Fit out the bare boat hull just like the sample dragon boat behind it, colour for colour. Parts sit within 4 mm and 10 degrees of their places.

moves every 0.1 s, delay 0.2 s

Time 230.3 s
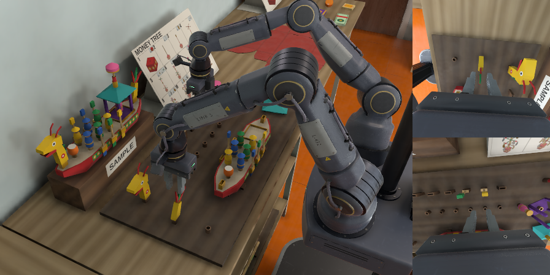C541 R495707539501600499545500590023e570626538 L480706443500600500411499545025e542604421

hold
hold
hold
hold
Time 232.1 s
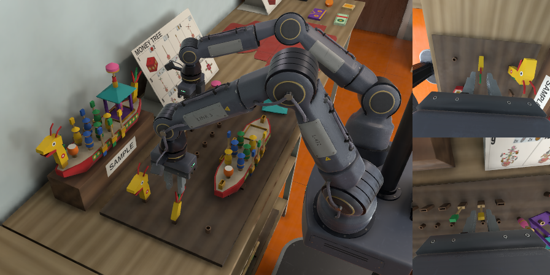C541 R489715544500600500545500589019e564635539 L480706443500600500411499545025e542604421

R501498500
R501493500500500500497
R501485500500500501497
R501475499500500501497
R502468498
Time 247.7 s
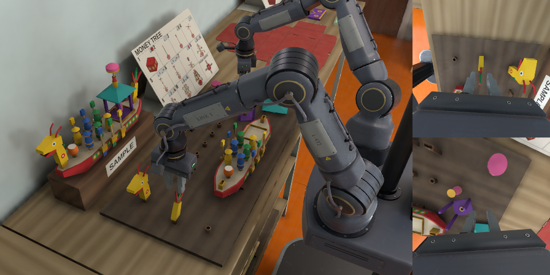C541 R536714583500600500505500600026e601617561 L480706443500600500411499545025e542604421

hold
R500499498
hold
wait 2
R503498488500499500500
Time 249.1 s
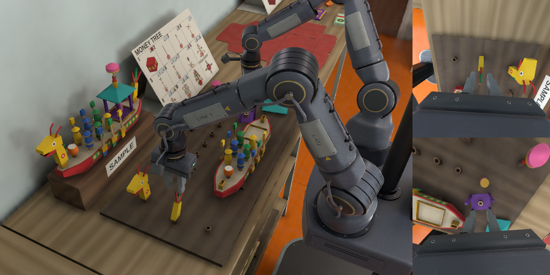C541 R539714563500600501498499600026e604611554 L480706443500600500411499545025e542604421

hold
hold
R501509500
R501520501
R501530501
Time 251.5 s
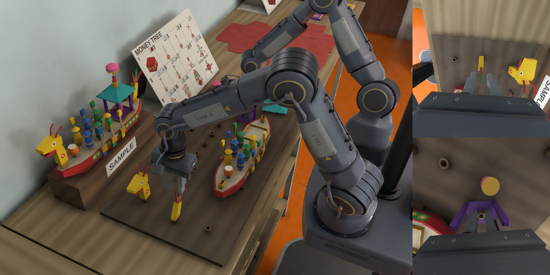C541 R539735563500600500497500600015e593620558 L480706443500600500411499545025e542604421

R502470485500505500500
R503461473500509500500
R505463461500514500500
R506471452500518500500
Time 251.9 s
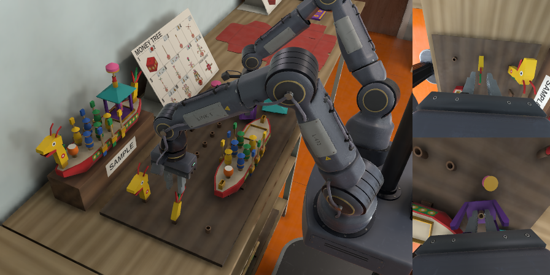C541 R540728560500600500501500600015e597616556 L480706443500600500411499545025e542604421

R506484448500519499500
R506496449499518500500
R506505452499517500500
R506509459499515500500
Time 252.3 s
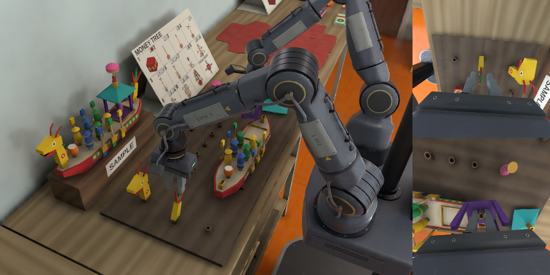C541 R541716542500600501524499597015e601606545 L480706443500600500411499545025e542604421

R504509473500510500500
R502507486500505500500
R501504496
R501501499
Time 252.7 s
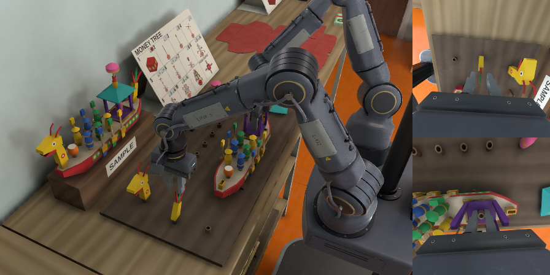C541 R543719525500600500544500590015e597605538 L480706443500600500411499545025e542604421

hold
hold
hold
hold
hold
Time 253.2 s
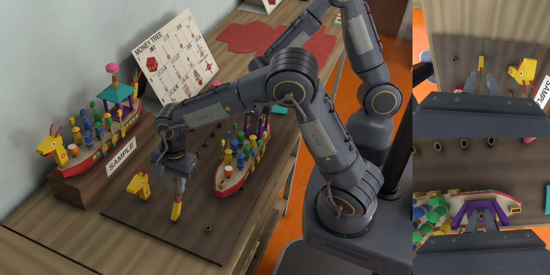C541 R543721523500600500545500589015e596605537 L480706443500600500411499545025e542604421

R501500501
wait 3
R501500500
R501502501
R501504501e497504505
R501504500e497504505
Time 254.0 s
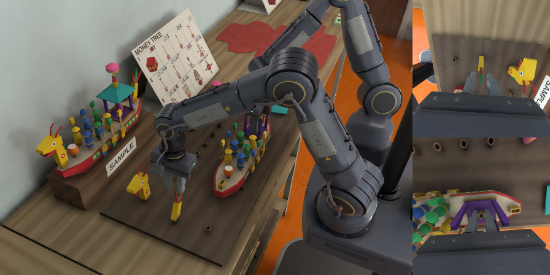C541 R543721524500600500545500589015e595605537 L480706443500600500411499545025e542604421

R501503500e497502502
R501503500
R501504500
R501504500
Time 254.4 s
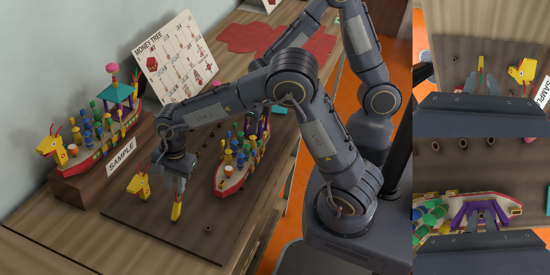C541 R543722524500600500545500589015e595606539 L480706443500600500411499545025e542604421

R501502500
hold
R501500500
hold
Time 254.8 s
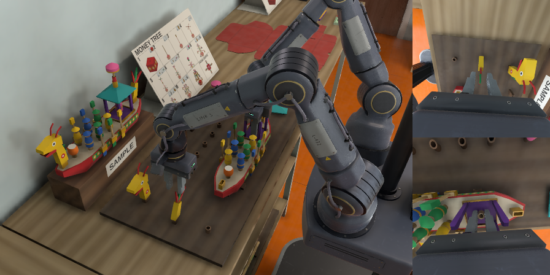C541 R543724524500600500545500589015e593607539 L480706443500600500411499545025e542604421

hold
R501500500500500500510
hold
hold
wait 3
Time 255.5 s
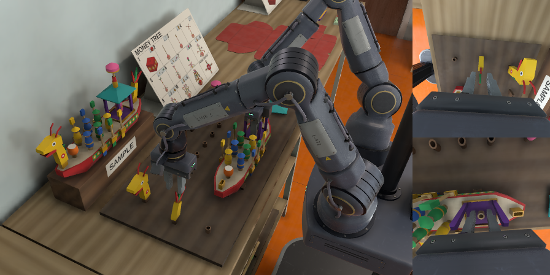C541 R543724524500600500545500589025e593607539 L480706443500600500411499545025e542604421

R501494500
R501486500
R500471500
R501455500
R499451504
R496458510
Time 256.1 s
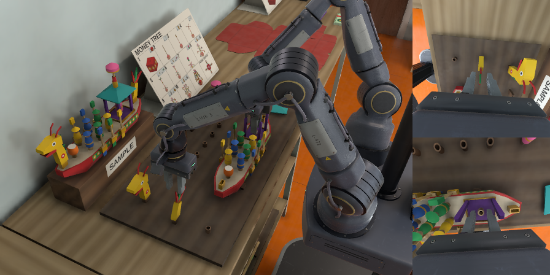C541 R543718524500600500545500589025e597605538 L480706443500600500411499545025e542604421

R490474521500500500503
R484489533
R481500541500500499505
R480506544
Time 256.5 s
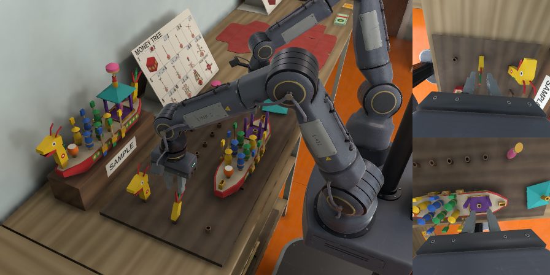C541 R541701529500600500545500589025e607601539 L480706443500600500411499545025e542604421

R479514545
R479522544
R479528543
R480530541
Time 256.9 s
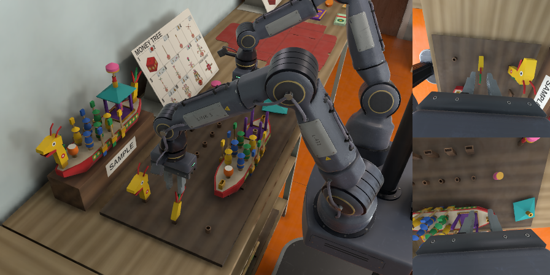C541 R532703547501600500545500589030e600606544 L480706443500600500411499545025e542604421

R484525532
R489517522
R495509510
R499503504
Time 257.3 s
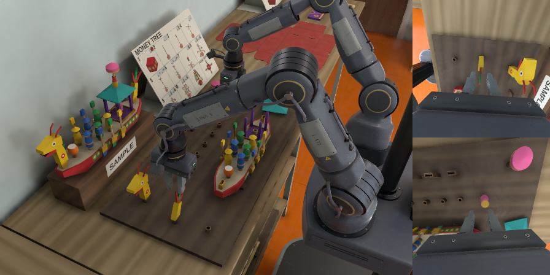C541 R524715564501600500545500589030e590616551 L480706443500600500411499545025e542604421

R500500500500500501500
hold
hold
hold
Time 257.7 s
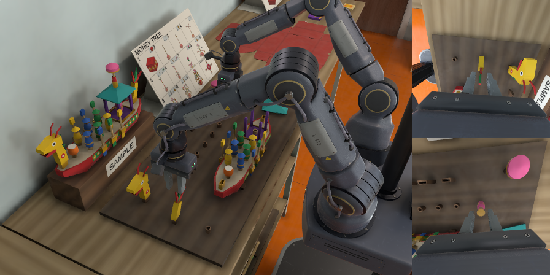C541 R522718567500600500545500589030e588619553 L480706443500600500411499545025e542604421

hold
hold
R501499499
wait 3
R502509499
R502519499
R501526500
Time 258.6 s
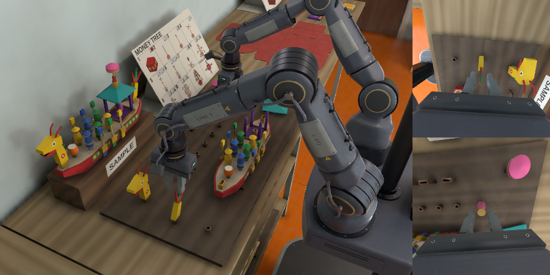C541 R522718566500600500545500589030e588618553 L480706443500600500411499545025e542604421

R501526500
R501521500
R501513500
hold
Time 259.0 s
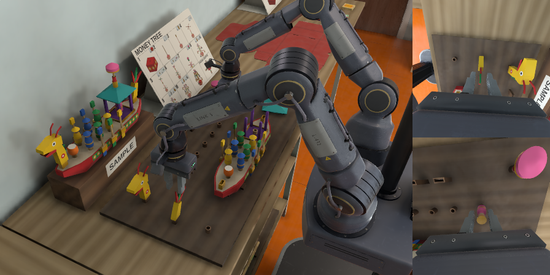C541 R523728566500600500545500589030e585623554 L480706443500600500411499545025e542604421

R501501499
hold
R501499499501500500488
R501499500
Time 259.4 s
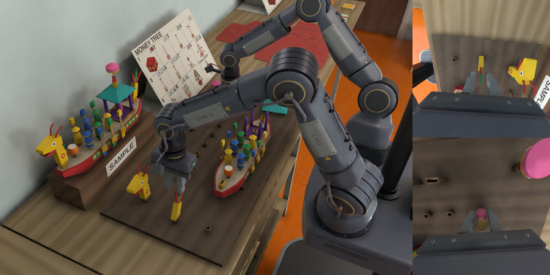C541 R523731566500600500545500589030e584624554 L480706443500600500411499545025e542604421

hold
hold
hold
hold
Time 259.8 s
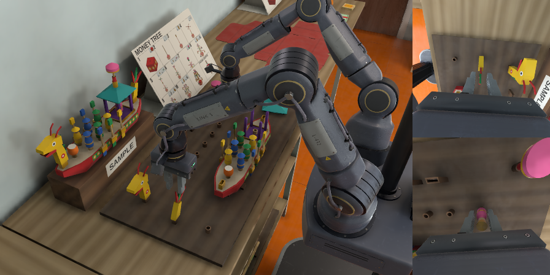C541 R523731566500600501545499589024e583624554 L480706443500600500411499545025e542604421

R501496499
R501490499
R502481496
R505473491
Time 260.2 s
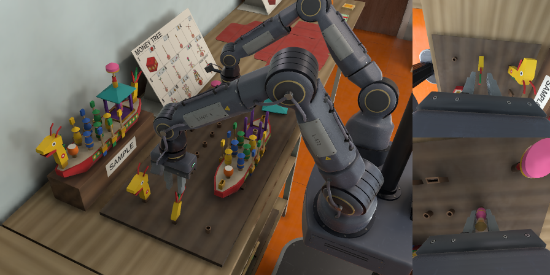C541 R523730566500600501545499589022e584624554 L480706443500600500411499545025e542604421

R510468482
R514466473
R517466466
R519466463
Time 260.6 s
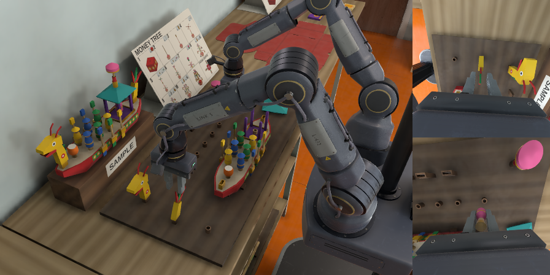C541 R525719561500600501545499589022e588617551 L480706443500600500411499545025e542604421

R520467463
R520467464
R519471464
R519478464
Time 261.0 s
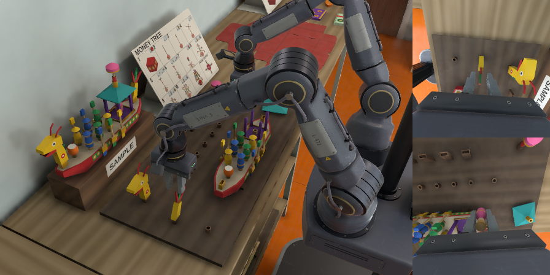C541 R533705545500600501545499589022e599607544 L480706443500600500411500545025e542604421

R518491464
R518507466e505496496
R514520473
R509527483
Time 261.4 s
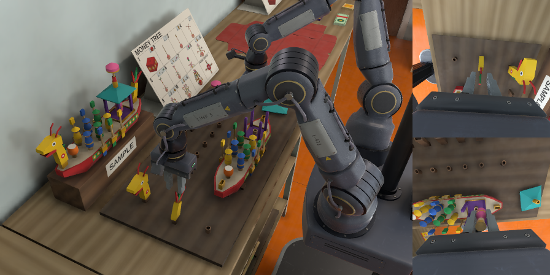C541 R540698530500600501545499589022e607601538 L480706443500600500411499545025e542604421

R505529491
R503526497
R501520500
R501514500
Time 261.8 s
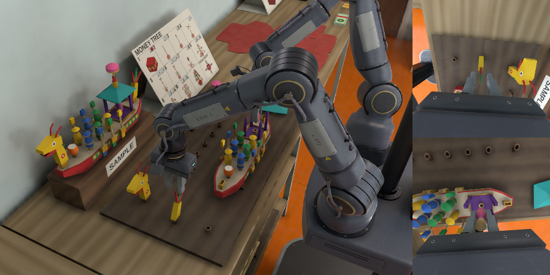C541 R543710524500600501545499589022e603602538 L480706443500600500411499545025e542604421

R501507500
R501503500
hold
hold
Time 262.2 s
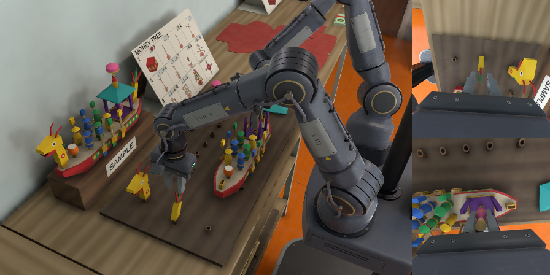C541 R543715524500600501545499589022e599603538 L480706443500600500411499545025e542604421

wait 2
R501500500499500501500
R502501500
R502502500499500500500
R501503500
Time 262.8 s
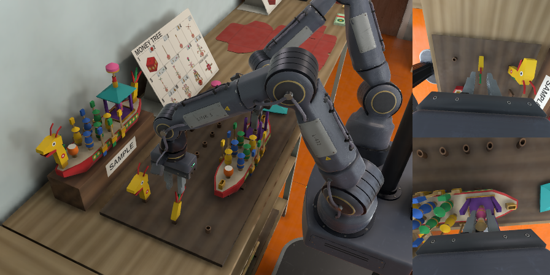C541 R543715524499600500545500589022e599604538 L480706443500600500411499545025e542604421

R501504500
R501504500
R501503500
R501503500
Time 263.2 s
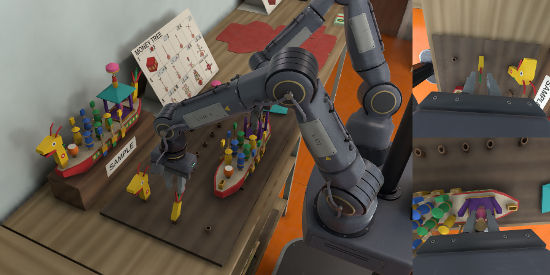C541 R543717524500600499545501589022e599604539 L480706443500600500411499545025e542604421

R501503499
R501504499
R501503500
hold
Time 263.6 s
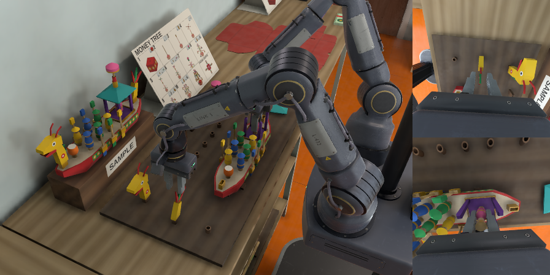C541 R543719524500600499545501589022e597605539 L480706443500600500411499545025e542604421

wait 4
R501500501
hold
hold
hold
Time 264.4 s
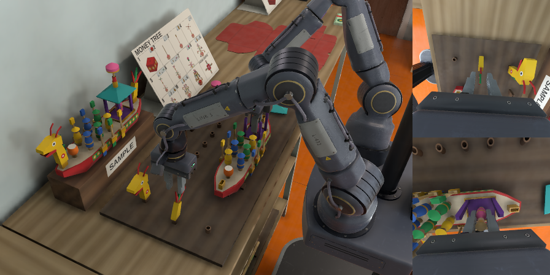C541 R543719524500600499545501589022e597605539 L480706443500600500411499545025e542604421

R501500500500500500510
hold
hold
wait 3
R501495500
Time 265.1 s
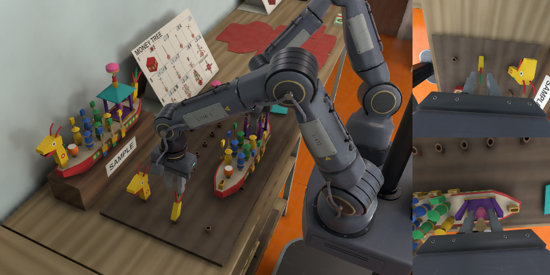C541 R543719524500600499545501589032e597605539 L480706443500600500411499545025e542604421

R501487500
R501476500
R501466499
R503467503
R505478510
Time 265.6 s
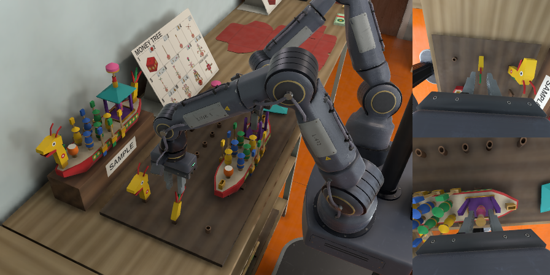C541 R543714524500600499545501589032e600603538 L480706443500600500411499545025e542604421

R511492522500500500497
R517502534
R521509541
R522514544
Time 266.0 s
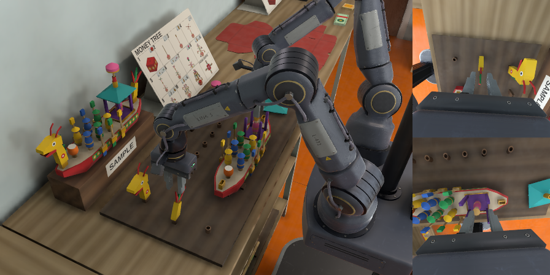C541 R545705529500600499545501589032e609600539 L480706443500600500411499545025e542604421

R523517546
R522518547501500500496
R522518546
R523518546
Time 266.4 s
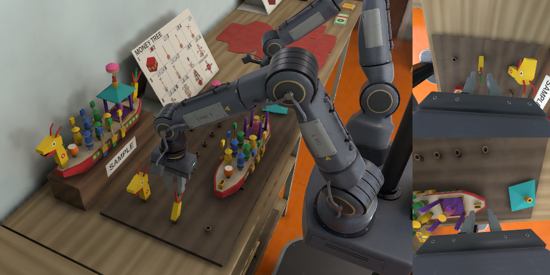C541 R554710547500600499545501589029e615601544 L480706443500600500411499545025e542604421

R522517544
R521516543
R517513535
R512508523
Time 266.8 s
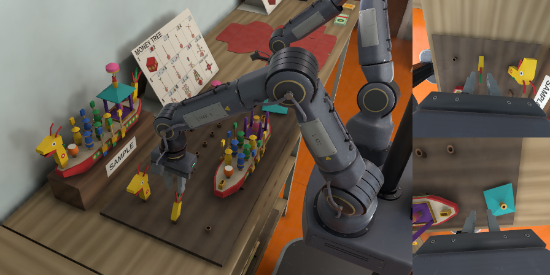C541 R564718566500600499545501589025e617604550 L480706443500600500411499545025e542604421

R507504512
hold
hold
R500499500
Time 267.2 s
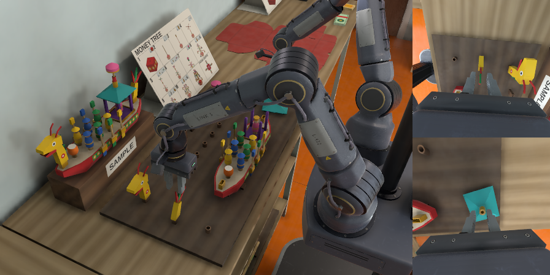C541 R569722577500600499545501589025e617606554 L480706443500600500411499545025e542604421

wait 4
R501499499
R501499498
hold
R500499499
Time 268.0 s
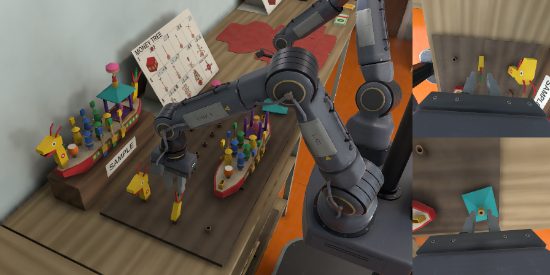C541 R569722577500600500545501589025e617606554 L480706443500600500411499545025e542604421

hold
hold
R501507500
R501514500
R501514500
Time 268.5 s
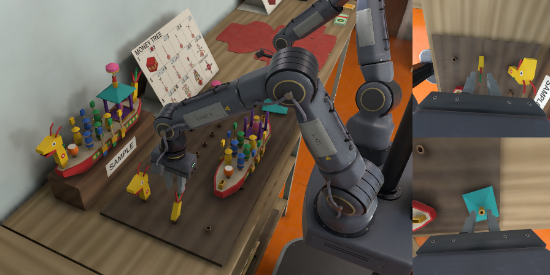C541 R569722577500600500545501589025e617606554 L480706443500600500411499545025e542604421

R501509500501500500487
hold
hold
R500499499
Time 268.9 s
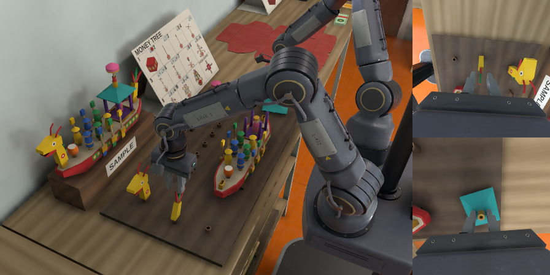C541 R569728577500600500545500589025e614608556 L480706443500600500411499545025e542604421

hold
hold
R500498499
R499491497500498500500
R497482492500495500500
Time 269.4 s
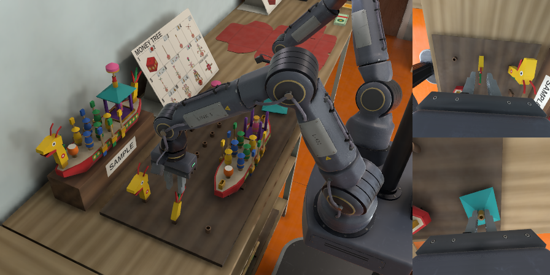C541 R569728577500600500545500589015e614608556 L480706443500600500411499545025e542604421

R492471480500487500500
R487465469500478500500
R483461461500472500500
R482463459500470500500
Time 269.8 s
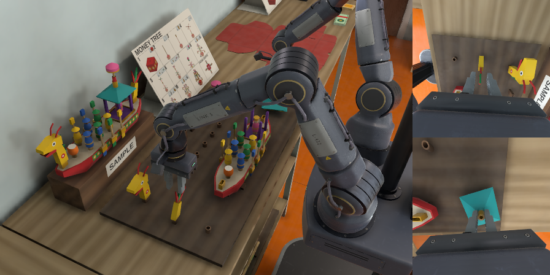C541 R567721574500600500537500593015e617605552 L480706443500600500411499545025e542604421

R481464458500469500500
R481465458500470500500
R481465457499470500500
R481468457499469499500
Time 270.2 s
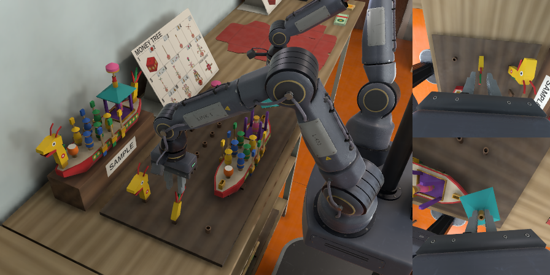C541 R559706557500600501495499600015e622601546 L480706443500600500411499545025e542604421

R481479458500469500500
R481490459500470500500
R482499460500472500500
R483503464500475500500
